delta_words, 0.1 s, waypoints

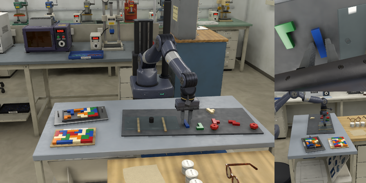R 245 687 1271, 0 100 0, -99 0 -14, 24. Base. Camera 716, 0 38 92, 100 0 0

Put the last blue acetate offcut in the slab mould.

R up 1 away 1 tipaway 0 close 12 B500499500
